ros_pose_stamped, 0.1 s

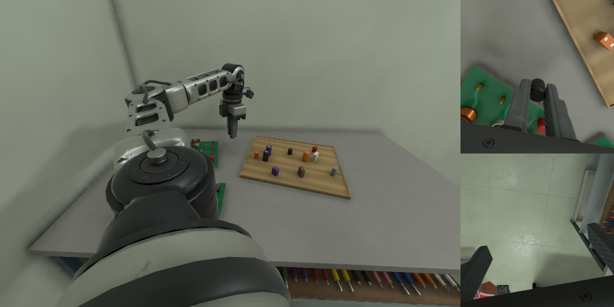R 353 -196 374, 0 0 -100, 0 100 0, 110. L 266 669 93, 0 1 -100, 16 -99 -1, 17. Base. Head 72 33. Camera 67 85 406, 26 79 -55, 95 -31 0
right_pose: {position: {x: 0.3525, y: -0.1962, z: 0.3737}, orientation: {x: 0.000, y: -1.000, z: 0.000, w: 0.001}}
right_gripper: {position: 0.1100}
left_pose: {position: {x: 0.2659, y: 0.6689, z: 0.0931}, orientation: {x: -0.997, y: -0.080, z: -0.003, w: 0.007}}
left_gripper: {position: 0.0166}
base: {forward: 0.0000, left: 0.0000, turn_left: 0.000}
head: {pan: 1.256, tilt: 0.582}

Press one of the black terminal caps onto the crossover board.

right_pose: {position: {x: 0.3526, y: -0.1961, z: 0.3742}, orientation: {x: 0.000, y: -1.000, z: 0.000, w: 0.000}}
left_pose: {position: {x: 0.2091, y: 0.6636, z: 0.0899}, orientation: {x: -0.997, y: -0.080, z: -0.001, w: 0.002}}
left_gripper: {position: 0.0000}
